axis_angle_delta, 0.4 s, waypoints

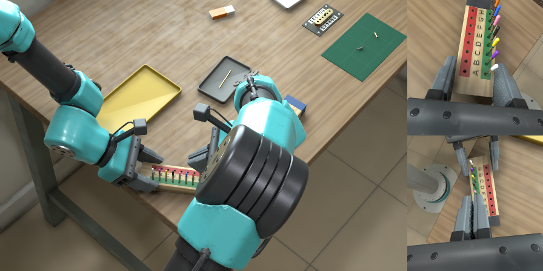R 594 -52 907, -32 63 -71, 89 45 0, 3. L 561 39 826, 37 -74 -57, -90 -45 -1, 50. Camera -20 -405 2002, 50 28 -82, 55 -83 5

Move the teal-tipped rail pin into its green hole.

right position: -0.1 -0.1 -1.4; rotation: -0.70 0.51 0.50 0.1; gripper: 0.0
left rotation: -0.05 -1.00 -0.09 0.1; gripper: 4.0
